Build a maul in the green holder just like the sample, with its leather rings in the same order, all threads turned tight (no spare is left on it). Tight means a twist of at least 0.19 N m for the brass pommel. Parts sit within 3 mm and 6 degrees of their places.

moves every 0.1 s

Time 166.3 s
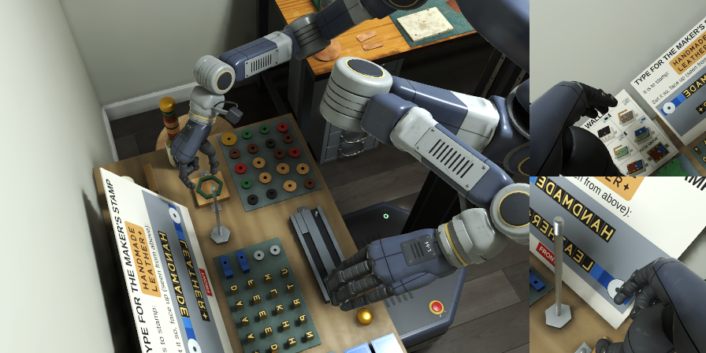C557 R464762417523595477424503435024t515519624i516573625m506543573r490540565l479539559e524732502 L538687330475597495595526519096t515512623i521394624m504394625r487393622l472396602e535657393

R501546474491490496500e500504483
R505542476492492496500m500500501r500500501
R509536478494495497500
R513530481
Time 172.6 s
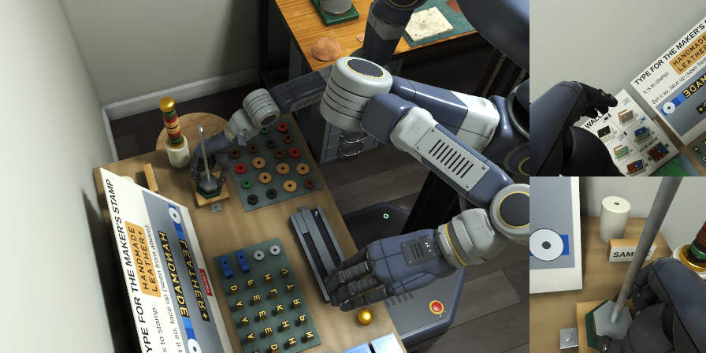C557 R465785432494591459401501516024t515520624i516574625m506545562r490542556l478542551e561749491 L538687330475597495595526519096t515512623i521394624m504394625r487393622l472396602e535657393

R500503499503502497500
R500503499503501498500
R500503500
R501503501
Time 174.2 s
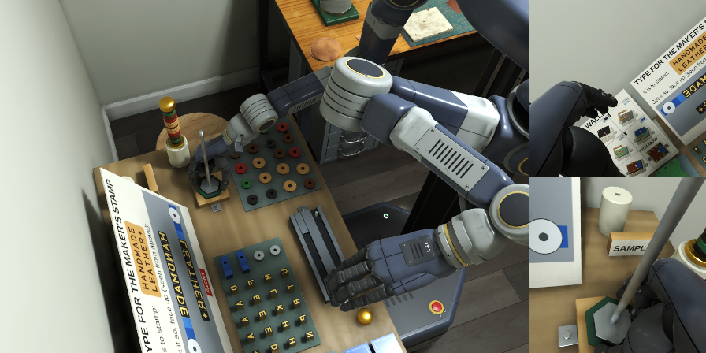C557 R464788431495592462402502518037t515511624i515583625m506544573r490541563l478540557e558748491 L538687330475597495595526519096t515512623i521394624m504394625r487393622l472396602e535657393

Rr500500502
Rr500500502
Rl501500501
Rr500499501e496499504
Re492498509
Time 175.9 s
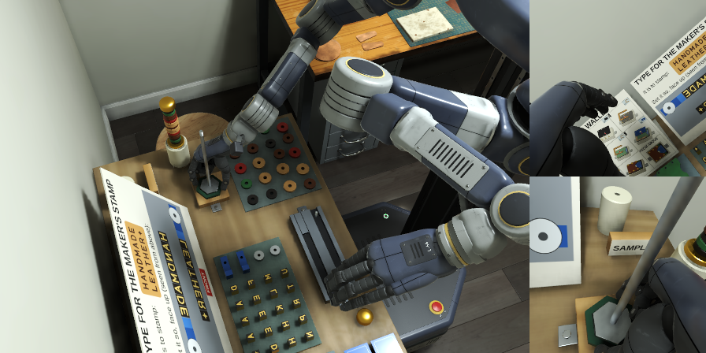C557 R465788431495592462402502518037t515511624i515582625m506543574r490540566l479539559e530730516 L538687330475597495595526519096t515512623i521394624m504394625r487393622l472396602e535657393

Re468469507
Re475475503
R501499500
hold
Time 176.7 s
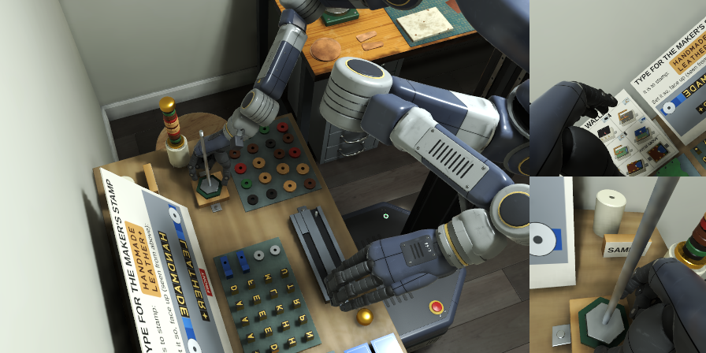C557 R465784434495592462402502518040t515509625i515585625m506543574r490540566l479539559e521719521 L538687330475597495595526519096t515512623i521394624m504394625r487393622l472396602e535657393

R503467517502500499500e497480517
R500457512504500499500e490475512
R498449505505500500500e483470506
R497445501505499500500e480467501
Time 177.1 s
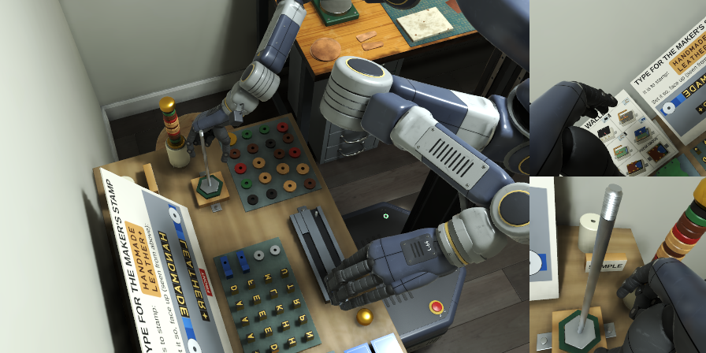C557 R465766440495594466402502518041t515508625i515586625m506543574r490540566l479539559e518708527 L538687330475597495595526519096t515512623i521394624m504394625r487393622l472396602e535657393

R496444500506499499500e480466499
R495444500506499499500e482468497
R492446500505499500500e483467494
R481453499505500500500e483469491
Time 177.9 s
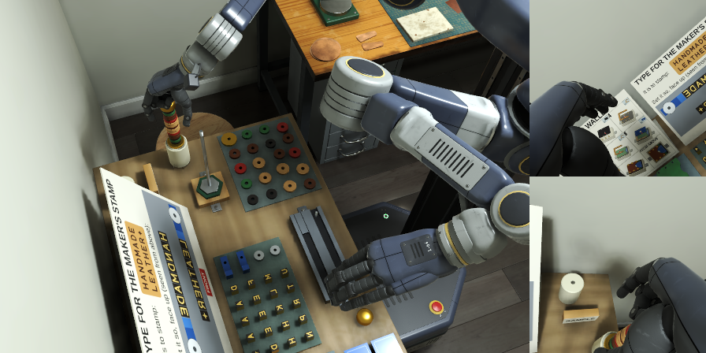C557 R444733438497597478402501518041t515508625i515586625m506543574r490540566l479539559e503686518 L538687330475597495595526519096t515512623i521394624m504394625r487393622l472396602e535657393

R453520488499502501500e487508469
R461532486499503502500e490515467
R469540485498504502500e493520467
R474545484498504502500e495521465
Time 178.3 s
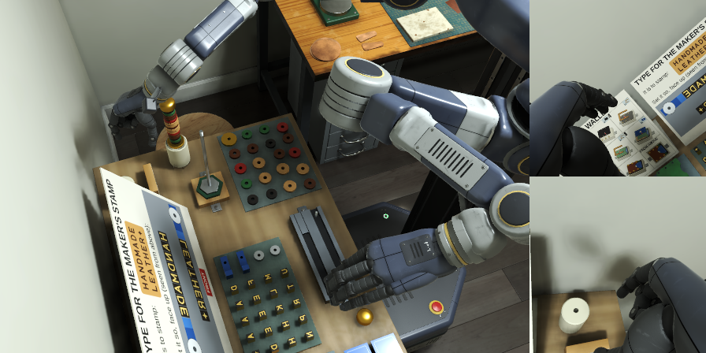C557 R426745431496597476402501522041t515508625i515586625m506543574r490540566l479539559e499691504 L538687330475597495595526519096t515512623i521394624m504394625r487393622l472396602e535657393

R476547484498504502500e497521462
R479546485498503502500e499520461
R482544488498503501500e501518461
R489537493
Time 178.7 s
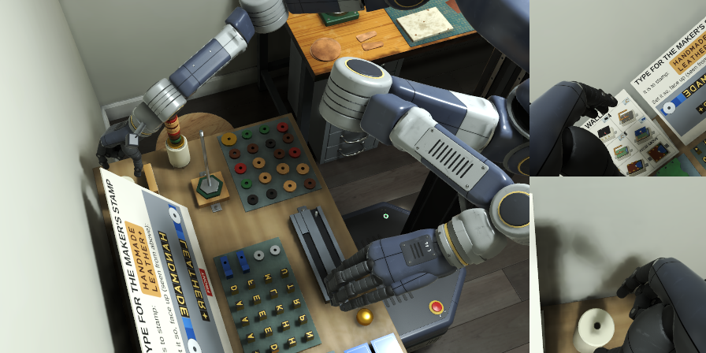C557 R416764424494596473404502526041t515508625i515586625m506543574r490540566l479539559e498699488 L538687330475597495595526519096t515512623i521394624m504394625r487393622l472396602e535657393

R497528497
R501516500
hold
R502500501500500501500
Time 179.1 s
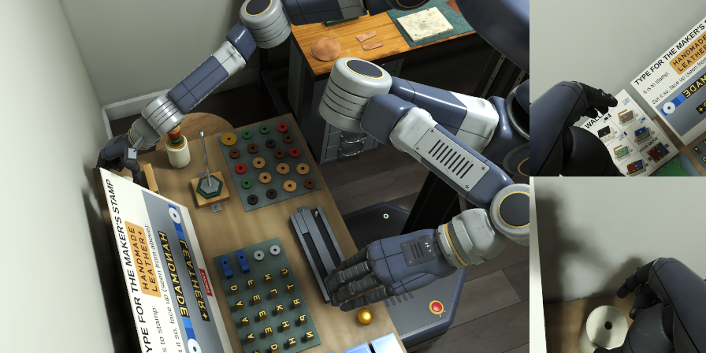C557 R414772424494596473404501527041t515508625i515586625m506543574r490540566l479539559e500702483 L538687330475597495595526519096t515512623i521394624m504394625r487393622l472396602e535657393

hold
hold
R502507500
R502513500
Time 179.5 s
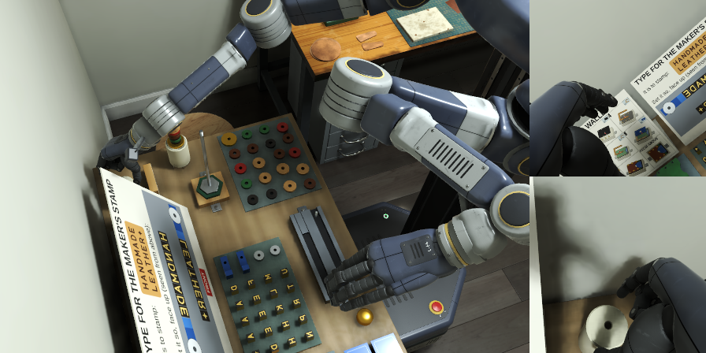C557 R414774424493596473404501527041t515508625i515586625m506543574r490540566l479539559e500703483 L538687330475597495595526519096t515512623i521394624m504394625r487393622l472396602e535657393

R502515500
R501513500
R502508501
hold
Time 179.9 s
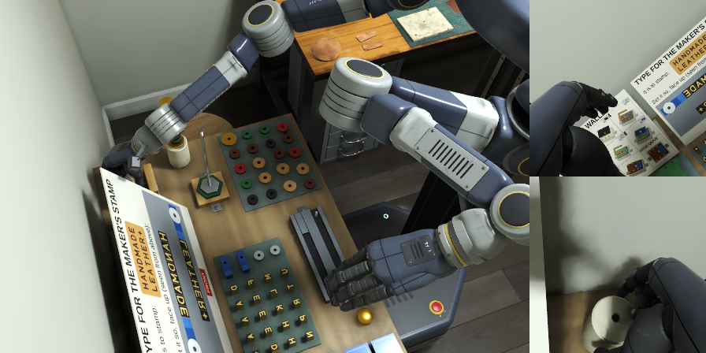C557 R414779423493596473404501527041t515508625i515586625m506543574r490540566l479539559e501705480 L538687330475597495595526519096t515512623i521394624m504394625r487393622l472396602e535657393

hold
Rt500504500i500496500
Rt500505500i500495500
Ri500495500
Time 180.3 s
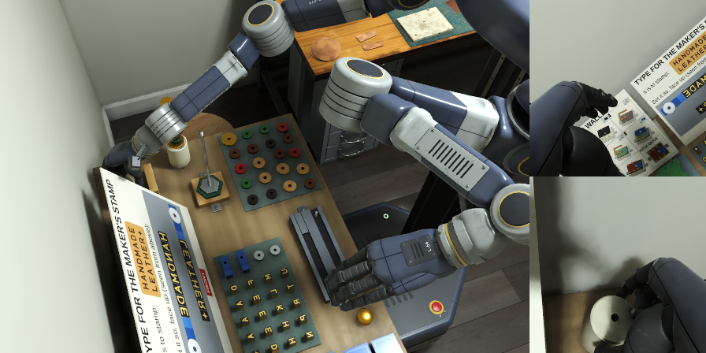C557 R414779424493596473404501527036t515512625i515582625m506543574r490540566l479539559e501705480 L538687330475597495595526519096t515512623i521394624m504394625r487393622l472396602e535657393

Rt500503500i500495500
Rt500503500i500495500
Rt501498500i500495500
Rt501502500i501497500
Rt501509499i501491499m500500498r500500498l500500499
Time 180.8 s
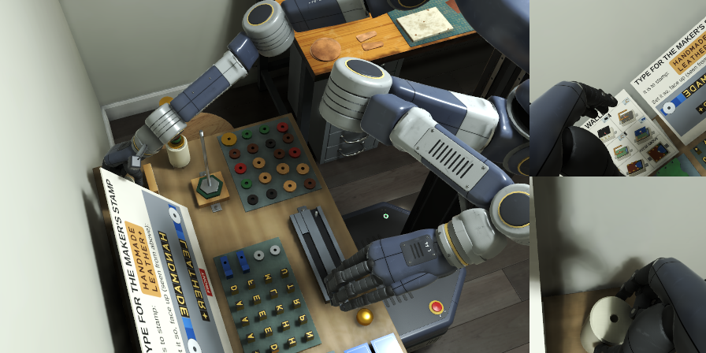C557 R414779424493596473404501527034t515512625i515578625m506543574r490540566l479539559e501705480 L538687330475597495595526519096t515512623i521394624m504394625r487393622l472396602e535657393

R502499500t501517498i502486498m500500497r500500497l500500497
Rt500518497i501484497m500500497
Rt501520497i502482497m500500497r500500497l501501498
Rt501519497m500500497r500500497l501501498
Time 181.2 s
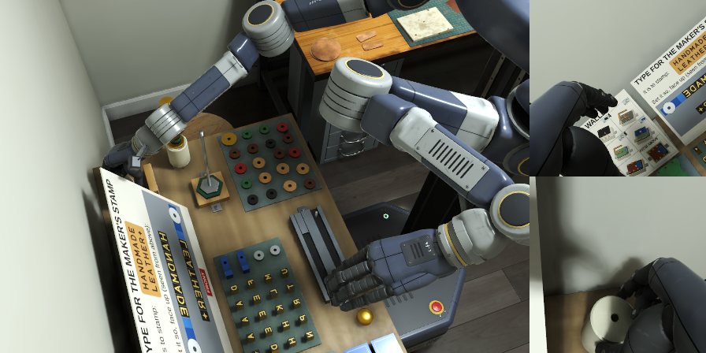C557 R414779424493596473404501527031t515514624i515577625m506544570r490540562l479540556e501705480 L538687330475597495595526519096t515512623i521394624m504394625r487393622l472396602e535657393

Rm500500497l501501498
Rm500500497r500500497l500500498
hold
R502498500m500500497r500501497l500500498
R502492500
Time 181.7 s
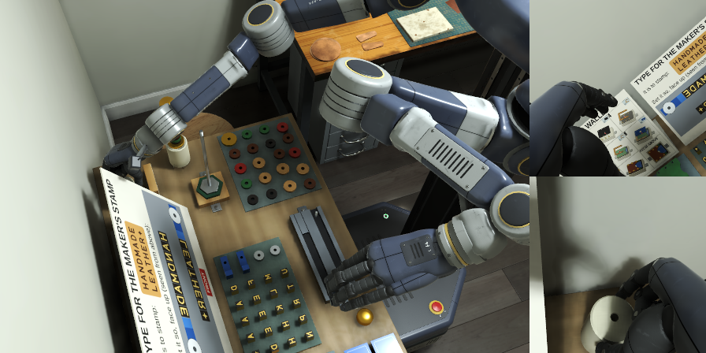C557 R415779424493596473404501527031t514514624i516577626m506544566r490541558l479541553e501705480 L538687330475597495595526519096t515512623i521394624m504394625r487393622l472396602e535657393

R502485501m500500497r500501498l500501498
R503477502
R506470504500499500500e495487517
R507461506500498500500t502518497m500501499r499501499e494482522
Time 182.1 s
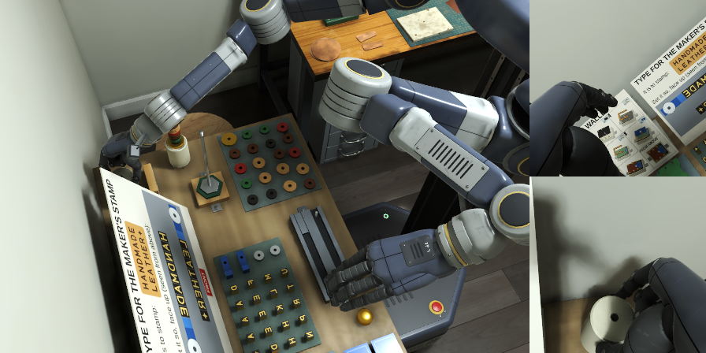C557 R415768425493596473403500526031t514514624i516577626m506544563r490541557l478541551e500702486 L538687330475597495595526519096t515512623i521394624m504394625r487393622l472396602e535657393

R509455507500498500500
R510453508500498500500
R510452508500498500500
R509452507500498500500e498478518
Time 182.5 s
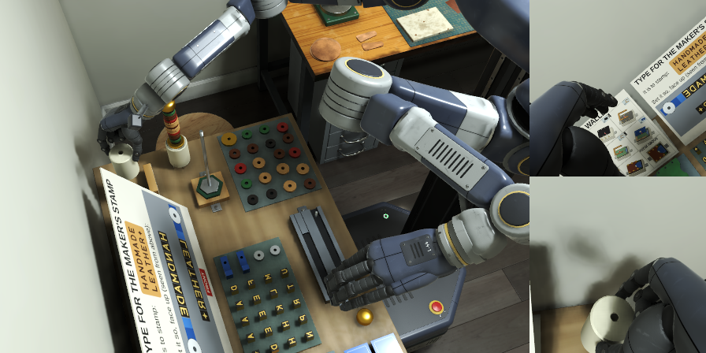C557 R419749428493596473403500524031t515514624i516577626m506545563r490542556l478541551e498694497 L538687330475597495595526519096t515512623i521394624m504394625r487393622l472396602e535657393

R509452507500497499500e498478515
R510452507e499479513
R511453507500498500500e500479513
R516455508500497500500e502479516
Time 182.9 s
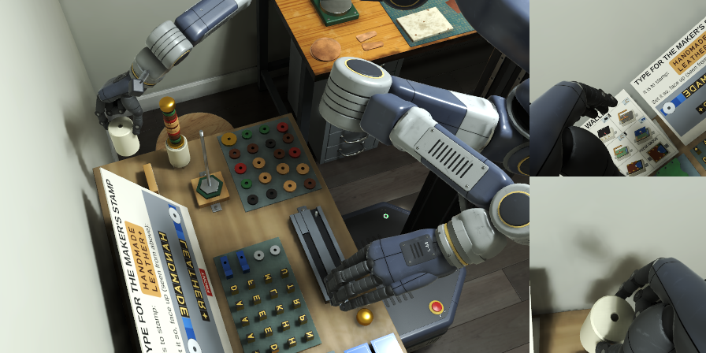C557 R423728432494596473402500520031t515515624i516577626m506545563r490542556l478541551e498685505 L538687330475597495595526519096t515512623i521394624m504394625r487393622l472396602e535657393

R523458509500496500500
R531466509500494500500
R539475509500491499500
R544484509500490499500e514497529
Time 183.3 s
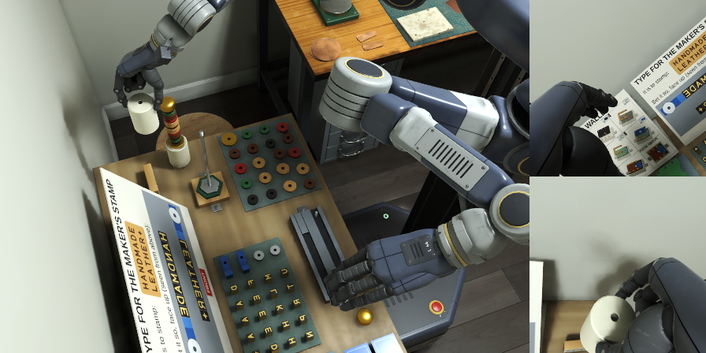C557 R437715436497596473401500510031t515515624i516577626m506545563r490542556l478541551e501680515 L538687330475597495595526519096t515512623i521394624m504394625r487393622l472396602e535657393

R546491509500490500500e516497530
R548496509500490500500e517500528
R547497508500490499500
R541497506500491499500t503518497i501481496r500501499
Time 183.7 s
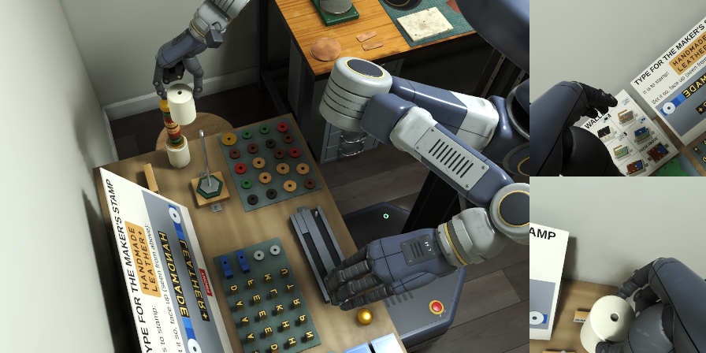C557 R457714440501596473400499496031t515515624i516577626m506545563r490542556l478541551e509679528 L538687330475597495595526519096t515512623i521394624m504394625r487393622l472396602e535657393

R533498505500493499500
R519499502
hold
hold
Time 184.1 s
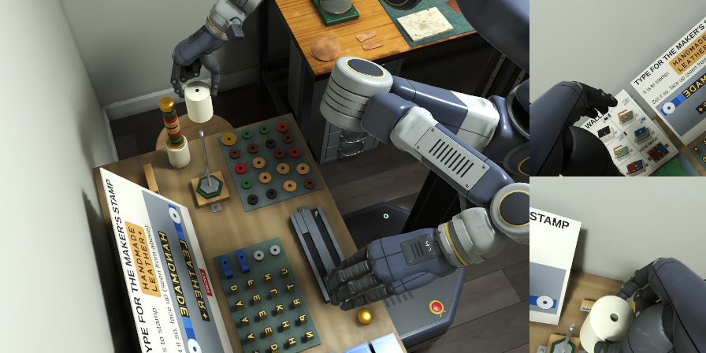C557 R464713441502596473400500491031t516514624i515577625m506545563r490543556l478541551e512681532 L538687330475597495595526519096t515512623i521394624m504394625r487393622l472396602e535658393

hold
R502498500500499500500
R502498500
R502499495t500518498
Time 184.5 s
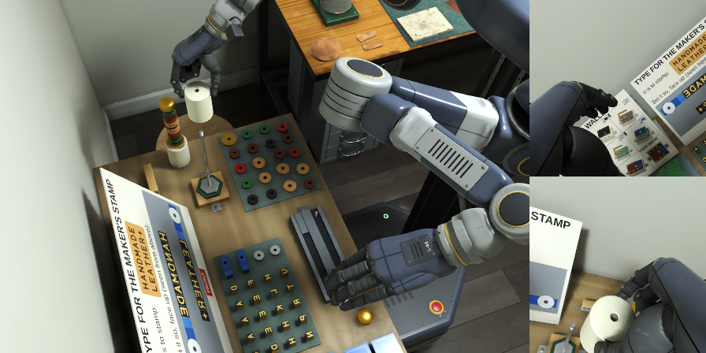C557 R464713441503596473400500490031t516514624i515577625m506545563r490543556l478541551e512681532 L538687330475597495595526519096t515512623i521394624m504394625r487393622l472396602e535658393

R502499487e491497489
R502500480e488496486
R502500478e487496484
R503501482e490500487
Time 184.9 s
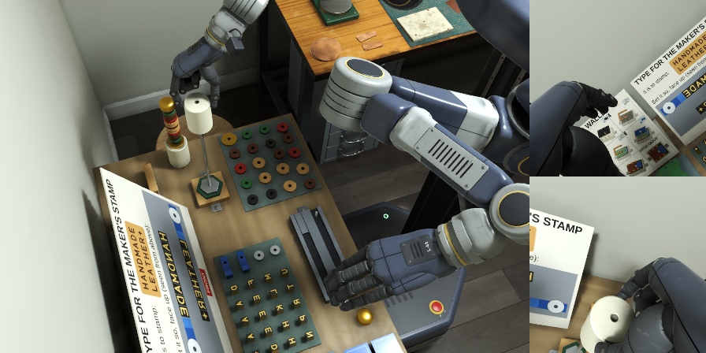C557 R464714433503596473400500490031t515514625i515577625m506545563r490543556l478541551e508680527 L538687330475597495595526519096t515512623i521394624m504394625r487393622l472396602e535657393

R503503491e495501493
R502506498
R502507500
R501504500
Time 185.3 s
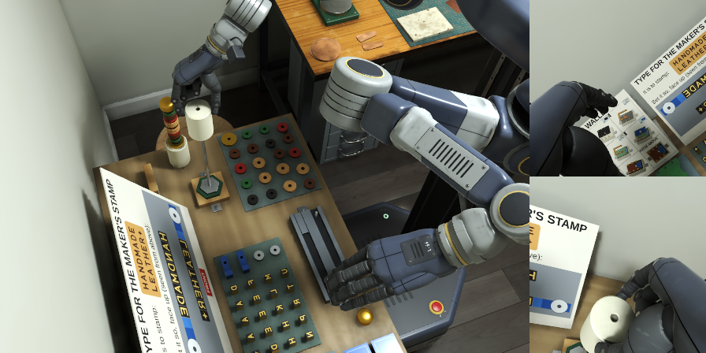C557 R464717432503596473400500490031t515514625i515577625m506545563r490543556l478541551e507681525 L538687330475597495595526519096t515512623i521394624m504394625r487393622l472396602e535657393

hold
hold
hold
hold
R502506500
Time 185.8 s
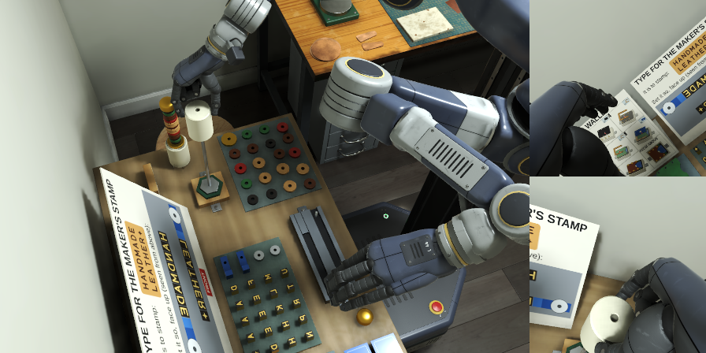C557 R464717432503596473400500490031t515514625i515577625m506545563r490543556l478541551e507681525 L538687330475597495595526519096t515512623i521394624m504394625r487393622l472396602e535657393

R502514500
R501519500499500500500
R501523500497500500500t500519497i502482497e505515503
R501529501495500500500e509521506
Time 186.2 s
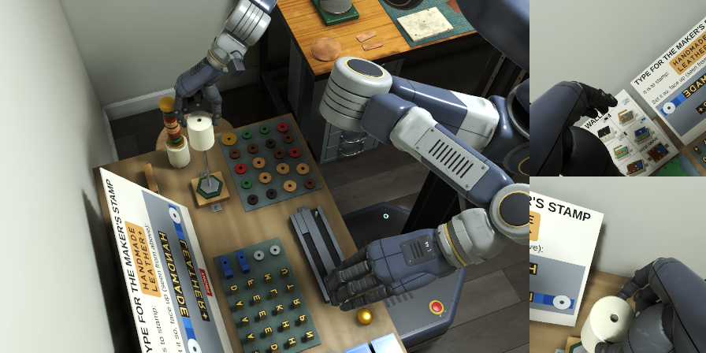C557 R464727432503595470400500490031t515514625i515577625m506545563r490543556l478541551e508686526 L538687330475597495595526519096t515512623i521394624m504394625r487393622l472396602e535657393

R502535502494500500500e513528508
R502538502494500500500e514530505
R501539501495501500500e513527503
R501539501
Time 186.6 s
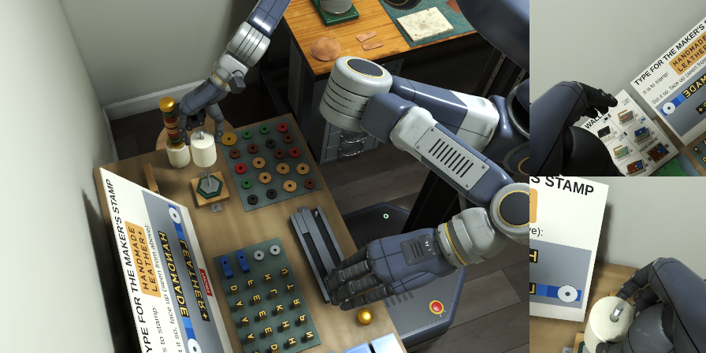C557 R464744432504593463400500491031t514514625i515577625m506545563r490543556l478541551e514698529 L538687330475597495595526519096t515512623i521394624m504394625r487393622l472396602e535657393

R501539500
R501538500
R502538500e507518495
R502537500
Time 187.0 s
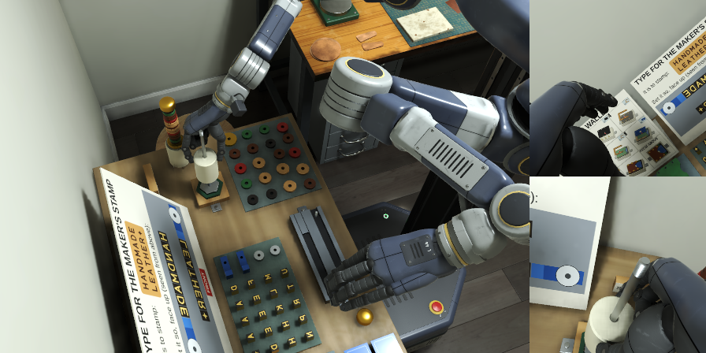C557 R464762432504593463400500491031t514514625i515577625m506545563r490543556l478541551e518708527 L538687330475597495595526519096t515512623i521394624m504394625r487393622l472396602e535657393

R501534500
R501525501
R501515501t502514498i502486498
R501507500t500505500i500495500
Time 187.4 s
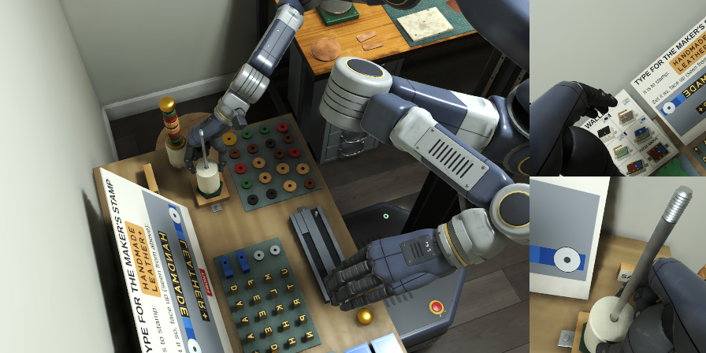C557 R464772432503593463400500491032t514514624i516577626m506545563r490543556l478541551e521714526 L538687330475597495595526519096t515512623i521394624m504394625r487393622l472396602e535657393

Rt500499500i500501500
Rt500498500i500502500
Rt500497500i500503500
Rt500496500i500504500
Rt500493500i500508500m500499505r500500503l500499502
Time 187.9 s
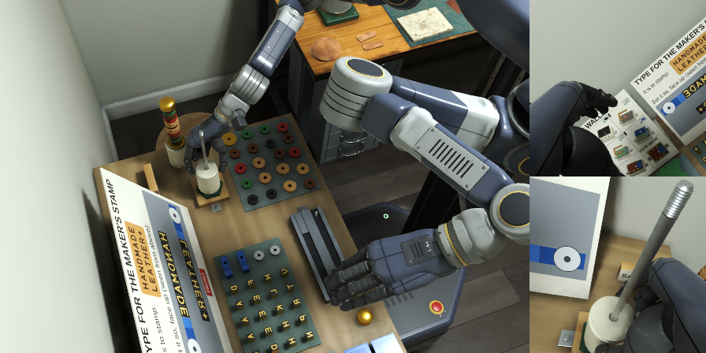C557 R464772432503593463400500491037t514510625i515581626m506545563r490543556l478541551e521715525 L538687330475597495595526519096t515512623i521394624m504394625r487393622l472396602e535657393

Rt501495500m500498507r500499503l501498505
Rm500498508r500498507l500499504
Rt501500500m500500506r500499504
Rm500501504r500500504l500500502
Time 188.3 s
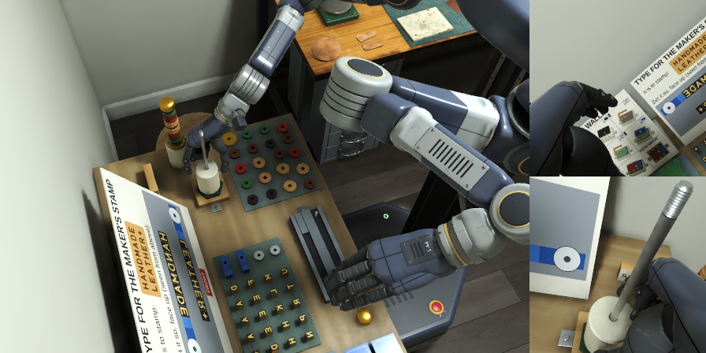C557 R464772432503593463400500491044t515506625i515587626m506542571r490541562l478540555e521715525 L538687330475597495595526519096t515512623i521394624m504394625r487393622l472396602e535657393

Rm500501503r500500502
Rr500500502
Rr500500502l500500502
Rr500500502
hold
Rt500498500i500503500l501500501
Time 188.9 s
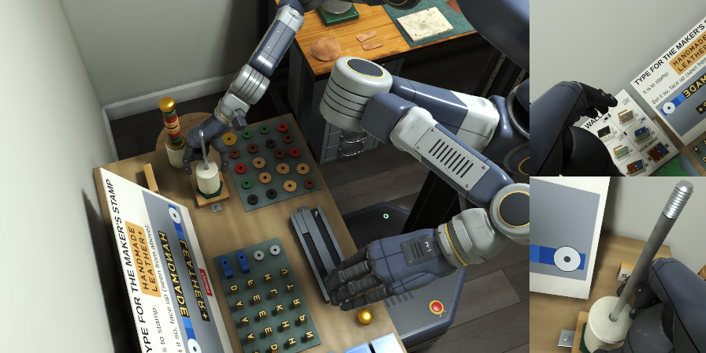C557 R464772432503593463400500491044t515506625i515588626m506543574r490541565l478540559e521715525 L538687330475597495595526519096t515512623i521394624m504394625r487393622l472396602e535657393

Rt500493500i500509500
Rt500486500i500514499l501499501
Rt500484499i500514498
Rt500489498r500499500
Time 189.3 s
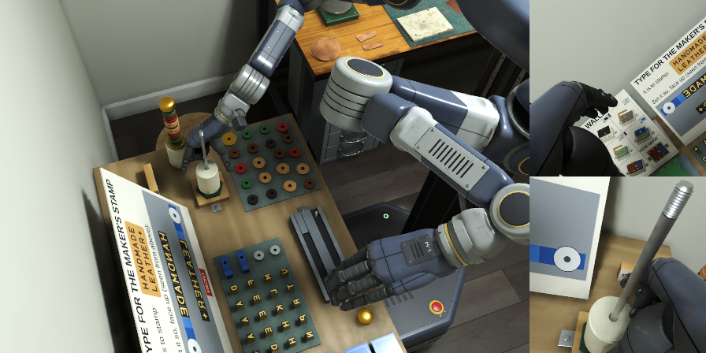C557 R464772432503593463400500491068t515490624i515604624m506543574r490541566l479539560e521715525 L538687330475597495595526519096t515512623i521394624m504394625r487393622l472396602e535657393

hold
hold
hold
R501492507t500504501i500496501
